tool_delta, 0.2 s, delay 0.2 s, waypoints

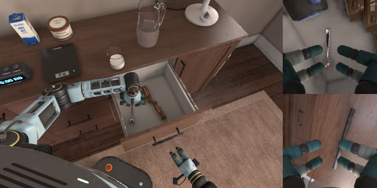R 176 798 121, -48 37 79, -34 -91 22, 26, tips 19 -21 109, 19 21 109, -19 21 109, -19 -21 109. L -25 800 368, 0 100 0, 100 0 2, 22, tips 19 19 109, 19 -19 109, -19 -19 109, -19 19 109. Camera 1459, 2 88 47, 100 -3 0

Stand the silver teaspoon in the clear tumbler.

R500500501t500499500i500500500m500501500r500500500 L501497523500501499501t500500500i500500500m500500500r500500500
